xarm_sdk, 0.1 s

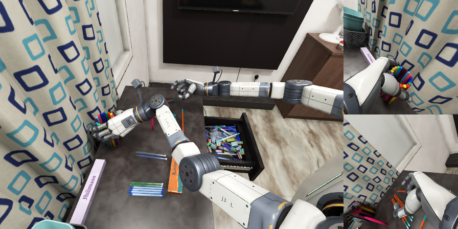R 648 -70 107, 26 94 -24, 96 -28 -5, 37, tips 15 11 113, 15 83 114, 7 43 75, -10 40 66, -21 39 60. L 677 257 114, 82 29 -49, 33 -94 -1, 92, tips 15 6 125, 21 -100 125, 4 -101 126, -12 -101 122, -28 -100 104. Camera 198 362 591, 52 -48 -71, -66 -75 3
right.set_servo_cartesian([648.4, -69.7, 107.1, -167.8, -75.8, 61.9])
right.set_gripper_position(327)
right.move_thumb(14.9, 11.0, 112.9)
right.move_index(15.3, 82.6, 114.3)
right.move_middle(6.7, 43.4, 74.5)
right.move_ring(-9.6, 40.5, 65.8)
right.move_little(-21.5, 39.0, 59.6)
left.set_servo_cartesian([676.9, 256.6, 114.2, -178.9, -60.7, 18.5])
left.set_gripper_position(811)
left.move_thumb(15.2, 6.1, 124.8)
left.move_index(21.0, -100.2, 125.2)
left.move_middle(4.1, -100.8, 125.6)
left.move_ring(-12.4, -101.2, 121.6)
left.move_little(-28.1, -100.4, 104.5)

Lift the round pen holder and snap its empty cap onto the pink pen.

right.set_servo_cartesian([648.5, -69.7, 106.9, -167.8, -75.8, 62.0])
right.set_gripper_position(326)
right.move_thumb(14.8, 11.0, 112.9)
right.move_index(15.3, 82.5, 114.4)
right.move_middle(6.7, 43.3, 74.1)
right.move_ring(-9.7, 40.6, 65.8)
right.move_little(-21.3, 38.9, 59.7)
left.set_servo_cartesian([676.6, 256.2, 114.0, -178.9, -60.6, 18.5])
left.set_gripper_position(742)
left.move_thumb(15.2, 3.4, 124.3)
left.move_index(21.0, -94.1, 125.5)
left.move_middle(4.1, -96.6, 125.6)
left.move_ring(-12.4, -96.2, 121.6)
left.move_little(-28.1, -97.5, 106.4)
